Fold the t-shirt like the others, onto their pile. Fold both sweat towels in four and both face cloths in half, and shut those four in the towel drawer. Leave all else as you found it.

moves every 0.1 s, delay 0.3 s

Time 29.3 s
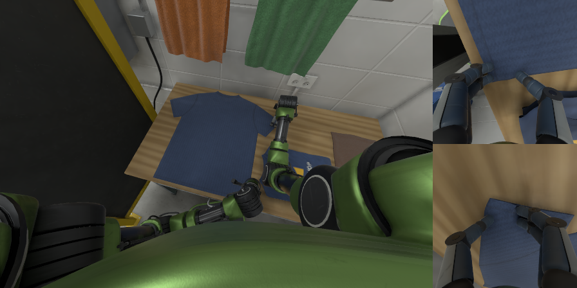C562 R593684385500600500450500413036t500474645i512527646m488527646e564648288 L537684277500600500551500586033t500525646i512475647m488475646e450656238 E492562

Rt500504500 L501501501t500494499i500505500m500505500
R500501499t500504500i500496500m500496500 L501501502t500495500i500505500m500504500
Rt500504501 L501502502t500495500i500505500m500504500
R500502499t500504501i500496501m500496501 L501502502t500496500i500505500m500504500
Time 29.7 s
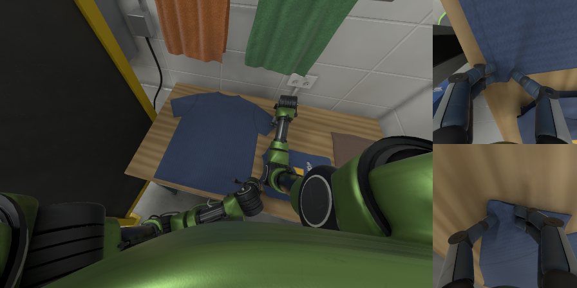C562 R593684385500600500450500413028t500478645i512523646m488523646e564648288 L537684278500600500551500586022t500519645i512480647m488480646e451656238 E492562

Rt500505500m500496500 L501502502t500495500i500505500m500504500
Rt500506499i500496500m500496500 L501502502t500495500i500505500m500504500
R499502498t500506500i500495500m500495500 L501502502t500495500i500505500m500504500
Rt500505500i500495500m500495500 L501502502t500495500i500505500m500504500
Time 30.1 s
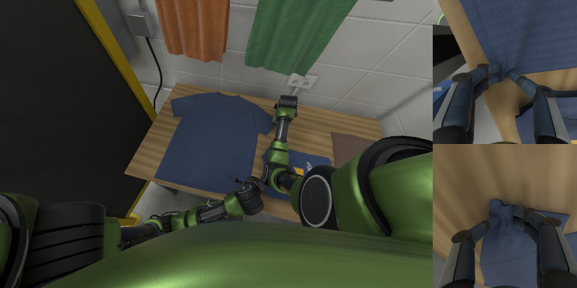C562 R593684385500600500450500413021t500482646i512520646m488520647e564648288 L538684279500600500551500586012t500514645i512485646m488485646e452656238 E492562

Rt500504500i500495500m500495500 Lt500495500i500505500m500504501
Rt500505500i500495500m500495500 L500502501t500494500i500505500m500504501
Rt500505500i500495500m500495500 Lt500494499i500505500m500504500
Rt500505500i500495500m500495500 Lt500498499i500501500m500506500
